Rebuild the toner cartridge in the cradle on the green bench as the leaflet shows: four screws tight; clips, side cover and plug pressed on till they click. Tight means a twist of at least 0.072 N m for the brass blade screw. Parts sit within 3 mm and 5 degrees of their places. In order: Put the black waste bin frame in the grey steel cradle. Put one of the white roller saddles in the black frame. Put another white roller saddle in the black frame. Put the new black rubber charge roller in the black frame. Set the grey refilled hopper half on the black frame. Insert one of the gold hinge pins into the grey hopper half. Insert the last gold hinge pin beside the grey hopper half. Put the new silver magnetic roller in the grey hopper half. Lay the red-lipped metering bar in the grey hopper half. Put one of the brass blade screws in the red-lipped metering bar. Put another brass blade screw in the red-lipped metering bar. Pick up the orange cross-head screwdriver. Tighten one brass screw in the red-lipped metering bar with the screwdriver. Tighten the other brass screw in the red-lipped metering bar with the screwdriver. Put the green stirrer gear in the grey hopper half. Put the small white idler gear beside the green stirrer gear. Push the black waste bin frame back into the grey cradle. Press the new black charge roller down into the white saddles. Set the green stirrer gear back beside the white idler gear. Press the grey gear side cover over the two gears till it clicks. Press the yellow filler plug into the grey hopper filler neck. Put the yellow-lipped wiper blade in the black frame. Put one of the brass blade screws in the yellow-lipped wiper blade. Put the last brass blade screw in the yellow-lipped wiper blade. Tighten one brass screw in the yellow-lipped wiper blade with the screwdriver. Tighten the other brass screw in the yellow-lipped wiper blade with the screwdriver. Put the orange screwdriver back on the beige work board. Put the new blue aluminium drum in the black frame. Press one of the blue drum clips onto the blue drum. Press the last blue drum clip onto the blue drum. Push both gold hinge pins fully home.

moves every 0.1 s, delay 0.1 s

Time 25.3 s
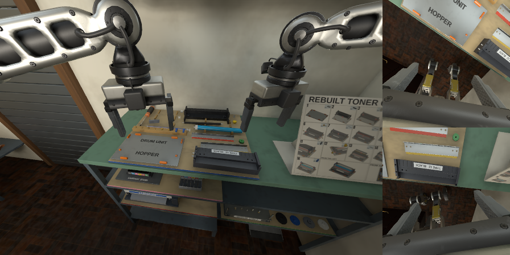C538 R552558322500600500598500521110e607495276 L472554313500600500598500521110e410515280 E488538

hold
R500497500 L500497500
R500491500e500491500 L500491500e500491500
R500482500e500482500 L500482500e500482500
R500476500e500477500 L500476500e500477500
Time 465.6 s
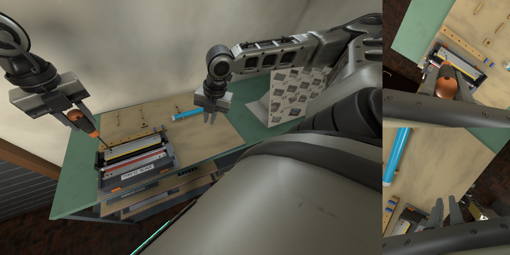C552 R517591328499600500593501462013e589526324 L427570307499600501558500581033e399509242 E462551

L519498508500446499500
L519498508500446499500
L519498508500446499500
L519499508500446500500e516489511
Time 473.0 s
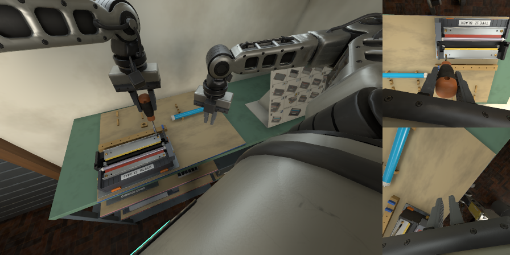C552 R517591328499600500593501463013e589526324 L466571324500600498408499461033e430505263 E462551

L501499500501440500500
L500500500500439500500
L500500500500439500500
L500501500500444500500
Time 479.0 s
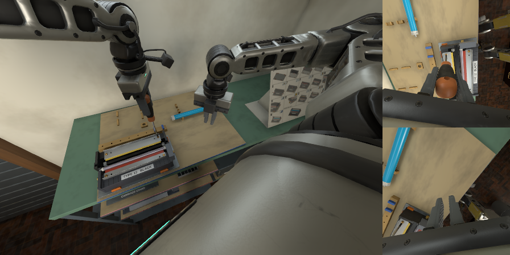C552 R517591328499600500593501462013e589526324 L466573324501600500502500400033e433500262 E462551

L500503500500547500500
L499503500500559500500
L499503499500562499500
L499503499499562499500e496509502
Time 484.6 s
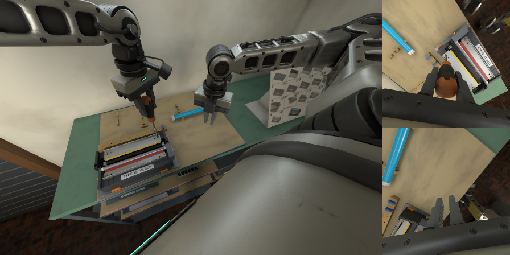C552 R517591328499600500593501463013e589526324 L466573324501600499432500427033e431503263 E462551

L499504500499562500500
L499504500499562499500
L499504499499562499500
L499504499499562500500
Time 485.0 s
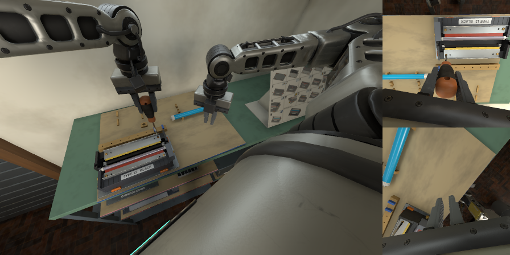C552 R517591328499600500593501463013e589526324 L466573324500600498400500507033e429507264 E462551

L500504499499562500500
L499504499499561500500e497506501
L499504499499561500500e496506500
L499504499499562500500e496507500
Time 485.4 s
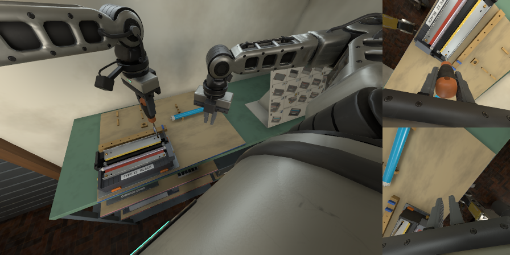C552 R517591328499600500593501462013e589526324 L466573324498600499443499582033e428510264 E462551

L499504500499562500500
L499504500499562500500
L499504500499562500500
L499504500499562500500
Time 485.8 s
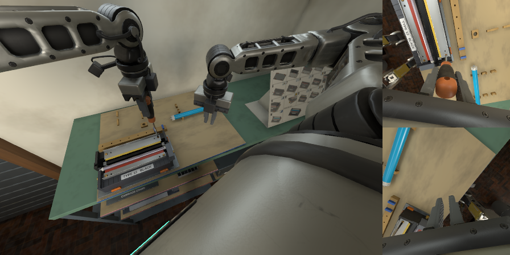C552 R517591328499600500593501463013e589526324 L466573324498600501529500596033e426513264 E462551

L499504500499562500500
L499504500499562500500
L499504500499562500500
L499505500499561500500
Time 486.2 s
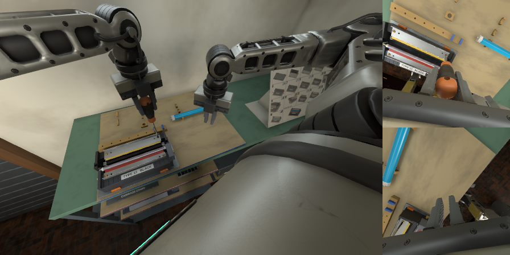C552 R517591328499600500593501463013e589526324 L466573324499600502593500537033e424516264 E462551

L499505500499557501500
L499504500499537501500
L499504500499515500500
hold
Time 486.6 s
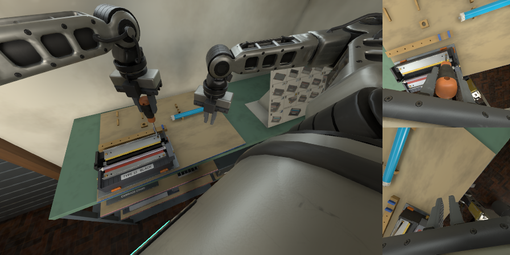C552 R517591328499600500593501462013e589526324 L466573324500600502599500484033e424517264 E462551

hold
L500500500500494501500
L499496500500485501500
L499495500500468501500e502491499
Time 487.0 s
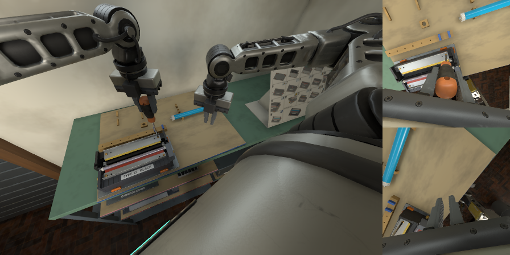C552 R517591327499600500593501462013e589526324 L466573324500600502600500494033e424517264 E462551

L499496499500451500500e502490499
L501499499500443500500e504491500
L500500499500441500500
L500500500500441500500
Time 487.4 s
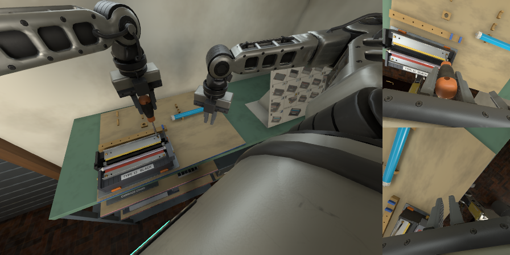C552 R517591328499600500593501462013e589526324 L466572323498600501575501566033e425513264 E462551

L500500500500441500500
L500499500501441500500
L500499499501441501500
L500500499500441500500
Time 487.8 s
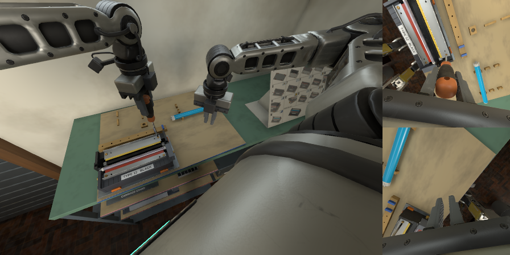C552 R517591328499600500593501463013e589526324 L466572323498600500498500600033e427511264 E462551

L501500500500440500500
L500500500500440500500
L501500500500441500500
L500500500500441500500e505490499
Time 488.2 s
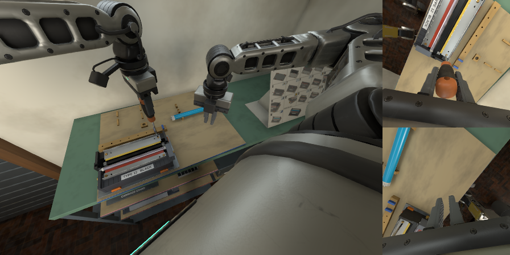C552 R517591328499600500593501463013e589526324 L466572323499600498422500562033e428509264 E462551

L501500500500441501500
L500499500500441501500
L500499500501441500500
L500500501501441500500
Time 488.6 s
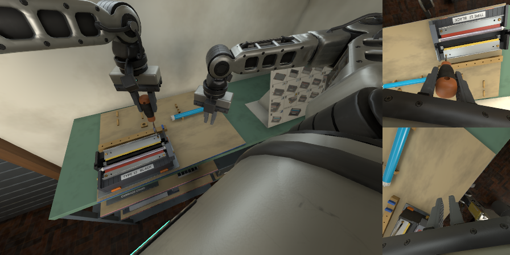C552 R517591328499600500593501463013e589526324 L466572323500600498402500480033e430505263 E462551

L500500501500441500500
L501500501500440500500
L500499500500440501500
L500499500500441500500
